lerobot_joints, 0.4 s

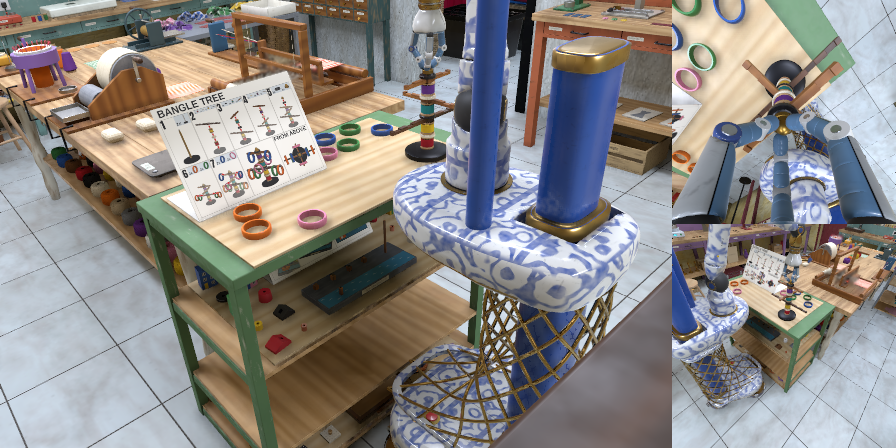R joints 62 11 33 102 -6 68 137, 401 -222 1127, 1 0 -100, -97 -26 -1, 13, tips 0 -15 146, 14 4 144, -14 3 144. Torso joints 578. Base. Camera -629 960 1560, 67 -53 -51, -65 -76 -7
{"j1.pos": 62.3, "j2.pos": 11.2, "j3.pos": 32.9, "j4.pos": 102.1, "j5.pos": -5.9, "j6.pos": 68.2, "j7.pos": 137.1, "grip.pos": 9, "thumb_x.pos": 0.0, "thumb_y.pos": -15.3, "thumb_z.pos": 146.1, "index_x.pos": 13.5, "index_y.pos": 3.5, "index_z.pos": 144.2, "middle_x.pos": -14.3, "middle_y.pos": 3.3, "middle_z.pos": 144.2, "t1.pos": 578.1, "forward.pos": 0.0, "left.pos": 0.0, "turn_left.pos": 0.0}

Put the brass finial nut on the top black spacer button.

{"j1.pos": 65.0, "j2.pos": 11.5, "j3.pos": 35.9, "j4.pos": 102.6, "j5.pos": -6.5, "j6.pos": 67.7, "j7.pos": 97.9, "grip.pos": 30, "thumb_x.pos": 0.0, "thumb_y.pos": -29.4, "thumb_z.pos": 146.6, "index_x.pos": 26.8, "index_y.pos": 15.4, "index_z.pos": 146.8, "middle_x.pos": -27.2, "middle_y.pos": 15.3, "middle_z.pos": 146.7, "t1.pos": 577.8, "forward.pos": 0.0, "left.pos": 0.2, "turn_left.pos": 0.0}
